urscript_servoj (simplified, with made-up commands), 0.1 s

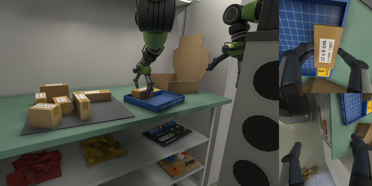R joints 2 -49 138 -1 -109 -2, 174 -224 179, 34 0 -94, 94 0 34, 126, tips 0 -75 146, 12 74 147, -12 74 147. L joints -37 13 68 -36 -59 -114, 507 -33 57, -1 -1 -100, 96 28 -1, 56, tips 0 38 145, 12 -35 146, -12 -35 146. Torso joints 840. Base. Camera -221 439 277, 82 -51 -27, -52 -85 4
right: servoj([0.0353, -0.8554, 2.4060, -0.0130, -1.8973, -0.0367])
right: rq_move(0)
right: set_thumb([0.000, -0.075, 0.146])
right: set_index([0.012, 0.074, 0.147])
right: set_middle([-0.012, 0.074, 0.147])
left: servoj([-0.6442, 0.2191, 1.1880, -0.6234, -1.0349, -1.9911])
left: rq_move(141)
left: set_thumb([0.000, 0.038, 0.145])
left: set_index([0.012, -0.035, 0.146])
left: set_middle([-0.012, -0.035, 0.146])
set_torso([0.840])
set_base([0.000, 0.000, 0.0000])

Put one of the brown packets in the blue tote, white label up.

left: servoj([-0.6427, 0.2142, 1.2087, -0.6171, -1.0473, -2.0036])
left: rq_move(130)
left: set_thumb([0.000, 0.041, 0.145])
left: set_index([0.012, -0.039, 0.146])
left: set_middle([-0.012, -0.039, 0.146])
